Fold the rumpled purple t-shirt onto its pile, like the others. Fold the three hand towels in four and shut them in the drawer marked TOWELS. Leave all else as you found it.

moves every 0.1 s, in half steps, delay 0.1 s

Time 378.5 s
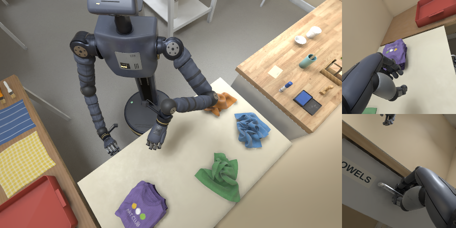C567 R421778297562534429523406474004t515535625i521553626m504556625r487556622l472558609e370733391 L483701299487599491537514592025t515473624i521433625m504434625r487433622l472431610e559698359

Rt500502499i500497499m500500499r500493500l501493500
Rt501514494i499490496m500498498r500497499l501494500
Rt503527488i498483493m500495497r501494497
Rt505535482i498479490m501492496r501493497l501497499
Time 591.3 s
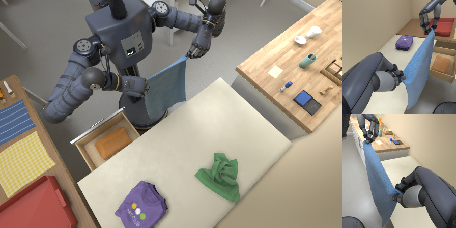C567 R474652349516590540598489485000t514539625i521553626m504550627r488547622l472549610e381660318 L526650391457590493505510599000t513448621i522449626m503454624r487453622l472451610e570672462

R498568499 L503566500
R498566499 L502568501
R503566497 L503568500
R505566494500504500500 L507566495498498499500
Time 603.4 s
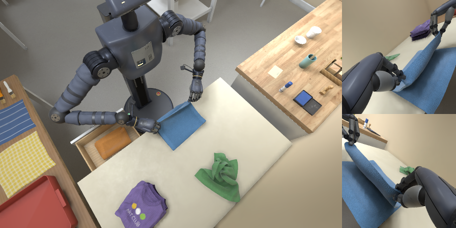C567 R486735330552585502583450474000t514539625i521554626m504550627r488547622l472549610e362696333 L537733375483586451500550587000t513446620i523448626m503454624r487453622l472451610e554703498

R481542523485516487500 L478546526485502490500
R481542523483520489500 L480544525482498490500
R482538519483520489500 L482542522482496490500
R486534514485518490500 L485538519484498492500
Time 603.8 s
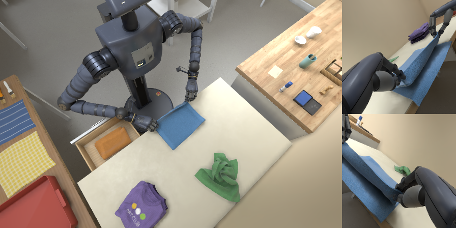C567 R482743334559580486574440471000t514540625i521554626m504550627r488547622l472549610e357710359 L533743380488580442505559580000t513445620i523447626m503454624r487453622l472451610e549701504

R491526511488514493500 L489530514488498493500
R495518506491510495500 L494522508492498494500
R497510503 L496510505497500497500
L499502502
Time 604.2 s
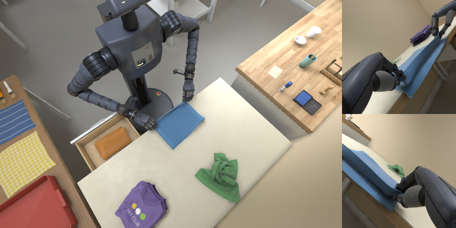C567 R480749336561574473567433469000t514540625i521554626m504550627r488547622l472549610e360716384 L530749383494575434507567574000t513445620i523447626m503454624r487453622l472451610e545703506

hold
hold
hold
Rt505537480i498479490m501488492r500501500l500501500 Lt506479487i496521490r500499500l500499500
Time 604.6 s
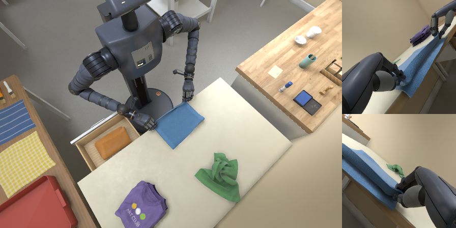C567 R480749336561574472567433469000t514540625i521554626m504550627r488547622l472549610e361717385 L530749383493574434508567574000t513445620i523447626m503454624r487453622l472451610e546702506

Rt503521490i499491496m500499497r499508501l499506500 Lt504494496i498508496m501498499r500492501l499494501
Rt501495498i500510499m499512499r499521501l498521501 Lt502520504i500492499m501482502r499483501l498480501
Rt500479500i499518499m498520500r499524500l499523500 Lt502531505i499480500m500477502r500473501l500474500
Rt500476500i499519499m500517499r501516500l501516500 Lt503535506i498479500r501481499l501481499
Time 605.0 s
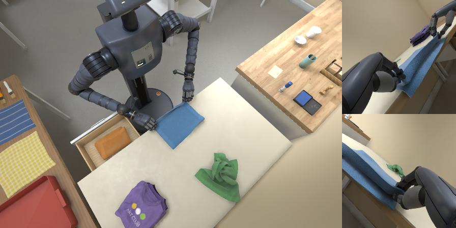C567 R480749336561574472567433469004t516539623i521559626m504557626r487561623l471562611e361717385 L530749383493574434508567574000t514445618i523445625m503448623r487441623l471438611e546702506

R500500500t499483501m500514499r501509499l501508499 Lt503540506i497478499m500487501
Ri500504500m500507499l501505499 Lt501518500i498491499m501492500r500497499l501496499
Rt499497500 Lt499505500m502494500
Lt499498500m502494500
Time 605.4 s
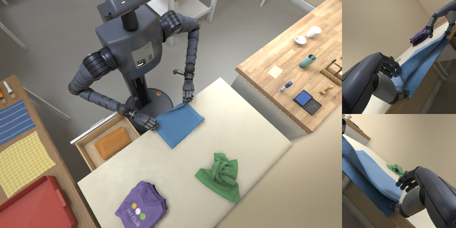C567 R480749336561574472567433469041t515519624i521575625m504574625r487574622l472575609e361716385 L530749383493574434508567574044t516484624i521422625m503428625r488426622l472424609e545702506

Rl500501500 Li499502500m501496500
Rt500499500 Li499503500
Li499505500
Li499506500
Li499506500
Rt500500501 Li499506499m500497501
Rt500501500 Li500506499
R497498500 L500498503i500506499
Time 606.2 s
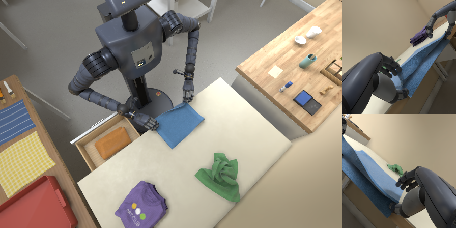C567 R480749336561574472567433469042t515518624i521574625m504575625r487574622l472577609e361717385 L530749383493575434508567574042t515481624i521423625m504426625r487425622l473423609e546702506

R496496502 L500496503i500505500
R496494502 L500496503m501498501
L500496503
R497496500 L500494503
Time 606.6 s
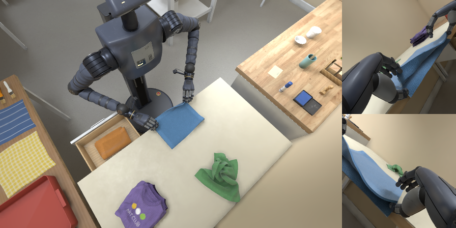C567 R479749337561574472567433469041t515519624i521574625m504575625r487574622l472577609e360716385 L530749383493575434508567574040t515481624i521428625m504424626r487425622l473423609e546701507

R499496502 L500496503m500500501
R499498502 Li499500500m500501500
Li499499500
Lm500501499
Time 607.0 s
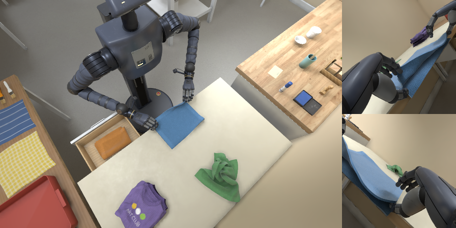C567 R479748337561574472567433469041t515519624i521574625m504575625r487574622l472577609e360715385 L530748384493574434508567574040t515481624i521429625m504424626r487425622l473423609e546701507

Li500498500m500501499
Li500497500
R498498499 Lm500502499
R496498499500498500500 L498498506
R493498496500494500500 L497498510i500497500m500503499
R488496493500492500500 L496500515i500497501
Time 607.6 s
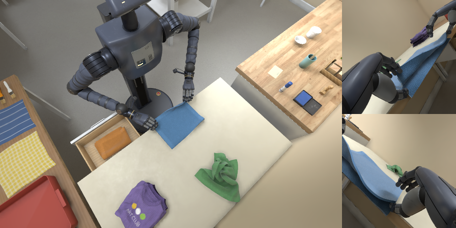C567 R478748337561574472567433469041t515519624i521574625m504575625r487574622l472577609e359715384 L530748384493574434508567574040t515481624i521427625m504424625r487425622l473423609e545701508

R486494491500492500500 L494500516
R485494493500492500500 L493500518
R485496493500490500500 L493498518
R485496493502490501500 L495500519m501502500
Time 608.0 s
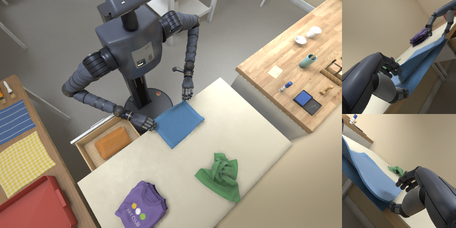C567 R476747335563574476569433473041t515519624i521574625m504575625r487574622l472577609e355711378 L529748388493575434508567574041t515481624i521425626m504426625r487425622l473423609e545698510

R488496493502492501500 L496500515
R491496495500494500500 L497500510
R493498496 L498500509m500501500
hold
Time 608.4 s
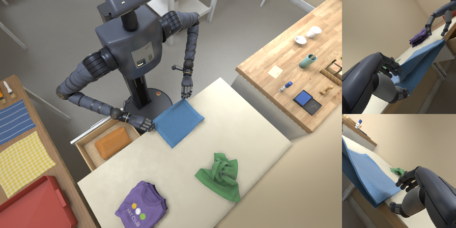C567 R473746334564574480571433477041t515519624i521574625m504575625r487574622l472577609e352706371 L528748391493574434508567574041t515481624i521425626m504426625r487425622l473423609e545695512

R500500500 Li500500499
hold
hold
hold
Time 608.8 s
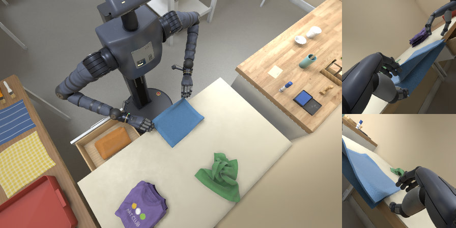C567 R473746334564574481571433478041t515519624i521574625m504575625r487574622l472577609e352706371 L528748392493574434508567574040t515481624i521425625m504426625r487425622l473423609e545695512

hold
hold
Lm500500501
hold
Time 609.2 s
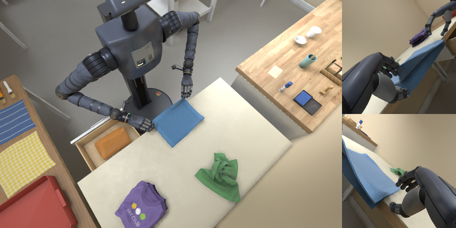C567 R473746334564574480571433478041t515519624i521574625m504575625r487574622l472577609e352706371 L528748392493575434508567574040t515481624i521425625m504426625r487425622l473423609e545695512

Li500500501m500499500
Li500501501
hold
hold
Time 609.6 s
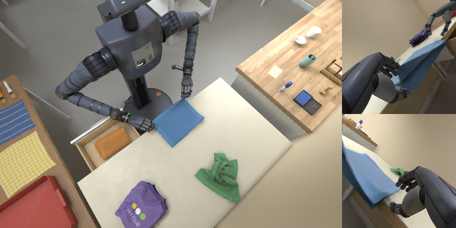C567 R473746334564574480571433478041t515519624i521574625m504575625r487574622l472577609e352706371 L528748392493574434508567574041t515481624i521425626m504426626r487425622l473423609e545695512

hold
hold
Li500492499
Li499485500
Li500485500
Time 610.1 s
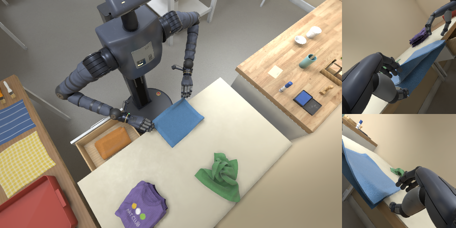C567 R473746334564574480571433478041t515519624i521574625m504575625r487574622l472577609e352706371 L528748392493574434508567574043t515481624i521422626m504425625r487425622l473423609e545695512

Li500485499
Li500488499
Li500491499
Li500493499
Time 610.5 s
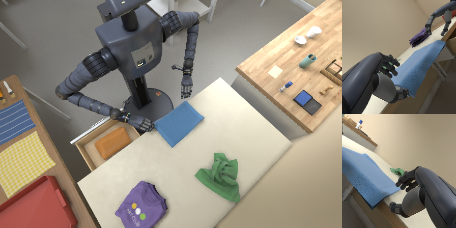C567 R473746334564574480571433478041t515519624i521574625m504575625r487574622l472577609e352706371 L528748392493574434508567574052t515481624i521402625m504425625r487425622l473423609e545695512

Li500494499
Li500494499
Li500495499
Li501494498
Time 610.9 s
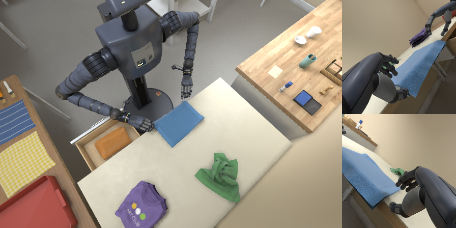C567 R473746334564574480571433478041t515519624i521574625m504575625r487574622l472577609e352706371 L528748392493574434508567574057t515481624i521393624m504425625r487425622l473423609e545695512

Li501494498
hold
Li500498499
hold
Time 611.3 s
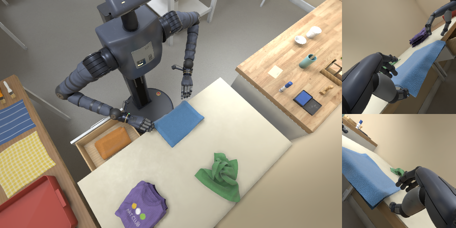C567 R473746334564574480571433478041t515519624i521574625m504575625r487574622l472577609e352706371 L528748392493574434508567574060t515481624i522388622m504425625r487425622l473423609e545695512

hold
hold
hold
hold
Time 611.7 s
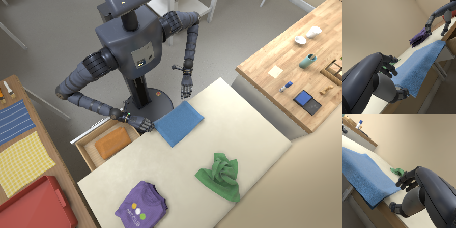C567 R473746334564574480571433478041t515519624i521574625m504575625r487574622l472577609e352706371 L528748392493574434508567574059t515481624i522389622m504425625r487425622l473423609e545695512

hold
hold
hold
R508484499500492503500r500496500l500496500 L505500504500504500500i499512503
R517466498501486508500t500509499i500495500m500498500 L509498508500508500500i499516503
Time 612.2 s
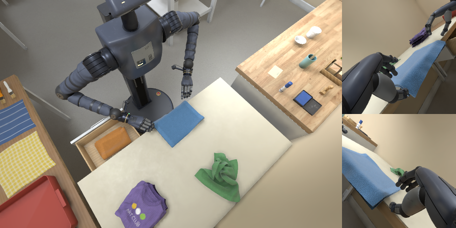C567 R473746334564575481571433478041t515519624i521574625m504575625r487574622l472577609e352706371 L528748392493574434508567574058t515481624i522390623m504425625r487425622l473423609e545695512

R527454496503480513500t500503500i500497500m500497500 L516496508500514500500
R535450498503478515500t501508499i500496500 L520496511500516500500i500508499
R537458499503478515500t502520495i500489498m500493499 L518498510500514500500i500509499
R533470501503482513500t500503500i500497500m500499500 L515498510499512502500t500502500i500511500
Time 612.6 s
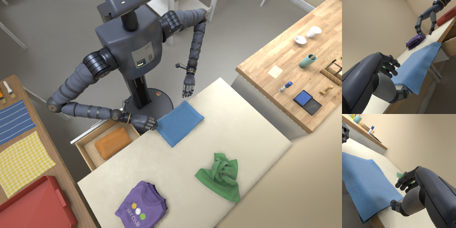C567 R479736334559581491580441489029t516526623i521570625m504572625r487571622l472573609e353696347 L531747394487574435515567573049t515481624i521408625m504425625r487425622l473423609e555687509

R530476501501484511500t499493501i500503500m500500501 L512496510499512502500i500512500
R533482501500484513500t499488503i500506501m500502501 L511498509500512500500t500501500
R536488501499486514500 L511500506500512500500t501489499i500503500m500503499
R542492503496486515500e554500451 L512500505500510500500t500498500i500504500m500501500
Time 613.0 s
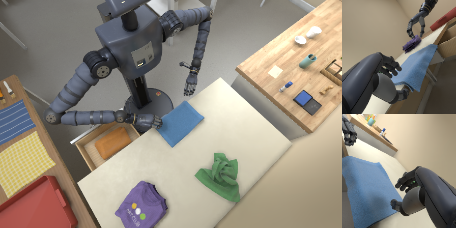C567 R486732335551586498586449498030t515525624i521570625m504571626r487571622l472573609e362686326 L533747396481574436521567571044t515482624i521421625m504425625r487425622l473423609e562681505

R555492509496482517500t500499500e568516452 L513498506498512499500t500494500i500505500m500502500
R567490513498480519500e587520448 L515498507500514500500t499504500i500504500m500499500
R575490513496478520500 L516500506499514502500m500499500
R579492514493478521500 L516500503499514502500t500504500
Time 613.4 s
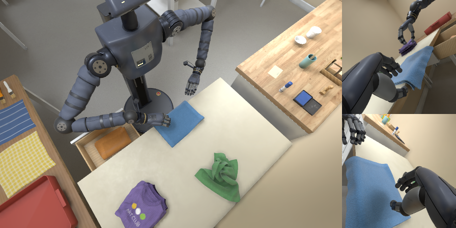C567 R500731337537593502592463513032t515523624i521570625m504571626r487571622l472573609e383689312 L537746397474574437529568568038t515479624i521426625m504426625r487425622l473423609e566677502

R580492516493480521500 L516498503500514500500
R578494518496480520500 L515498504500514500500
R577494517496480520500 L515500504499516502500
R578496515495482519500 L516500503499516502500
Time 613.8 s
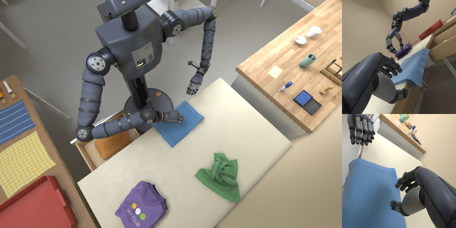C567 R514730340523597503593477527032t515523624i521570625m504571626r487571622l472573609e402691306 L539746398468573440535568565040t515480624i521426625m504426625r487425622l473423609e567677501

R578500515493482515500 L515500504499516502500
R577504517491482511500 L515500504497516500500
R577506517491484511500 L513500503497516500500
R577510517491484511500 L512500502499516502500
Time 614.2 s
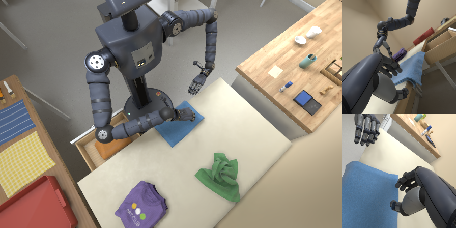C567 R531731344512599500591490541032t515523624i521570625m504571626r487571622l472573609e426690305 L542746399460572443542569559040t515481624i521426625m504426625r487425622l473423609e568678498

R575514515491484511500 L514500501499514502500
R574518517491484511500 L514500501499516502500
R573520519490484512500 L513500503499518502500
R568526518491484511500 L512502502499518502500
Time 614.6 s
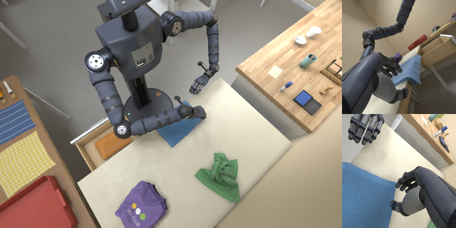C567 R547734347503600494585501552032t515523624i521570625m504571626r487571622l472573609e448688310 L545746399453571448548570552040t515481624i521426625m504426625r487425622l473423609e569681496

R555536515492486509500 L511502499500518500500
R542538512495490506500e553498536 L510504498500516500500
R529532509495494503500 L507504498500512500500
R517524504 L503504500500508500500
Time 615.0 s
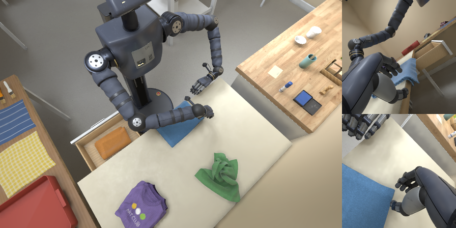C567 R558742350496599489579510560032t515523624i521570625m504571626r487571622l472573609e464687319 L547747400446570453553571546040t515481624i521426625m504426625r487425622l473423609e570685492

R509512502
R502504501500500500500 L500500500
R498500499
hold
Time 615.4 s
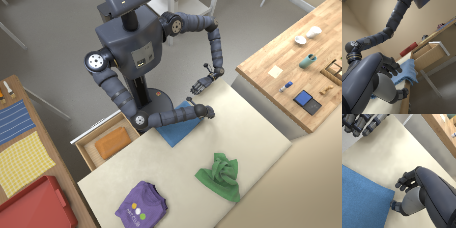C567 R559744350496599488579511560032t515523624i521570625m504571626r487571622l472573609e467687322 L548747400445570455555571545040t515481624i521426625m504426625r487425622l473423609e571686490

hold
R500506500
R500512500
R499518502
R497520500
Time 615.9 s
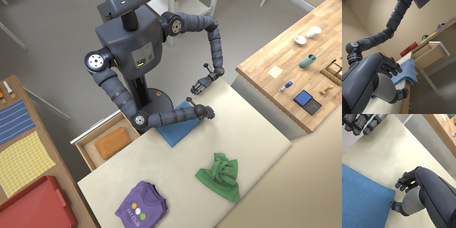C567 R560745350496599488579510560032t515523624i521570625m504571626r487571622l472573609e467688322 L548747400445570455555571545040t515481624i521426625m504426625r487425622l473423609e571686490

R497520500
R498518499
R500514500
R500510500
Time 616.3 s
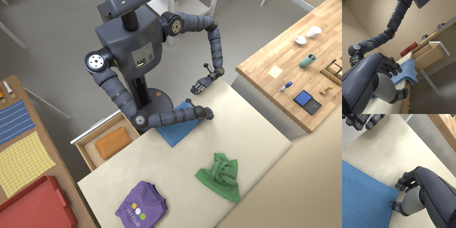C567 R559750350496599488579511560032t515523624i521570625m504571626r487571622l472573609e467690323 L548747400445571455555571545040t515481624i521426625m504426625r487425622l473423609e571686490

hold
hold
hold
hold
R500504500
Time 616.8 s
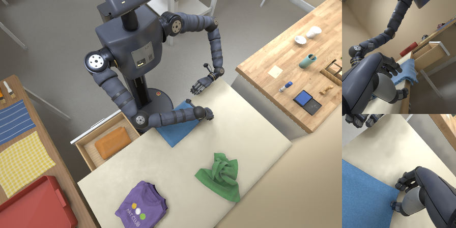C567 R559751350496599488579511560032t514524624i521570625m504571626r487571622l472573609e467691323 L548747400445571455555571545040t515481624i521426625m504426625r487425622l473423609e571686490

R500504500
hold
R497502500
R498506499
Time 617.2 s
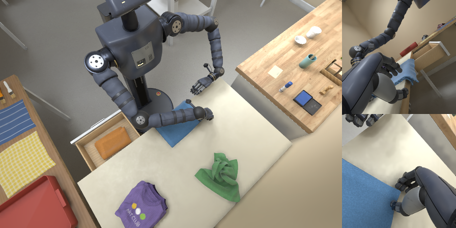C567 R559751350496599488579510560032t515524624i521570625m504571626r487571622l472573609e467691323 L548747400445570455555571545040t515481624i521426625m504426625r487425622l473423609e571686490

R498508499
R500506500
R500504500
hold
hold
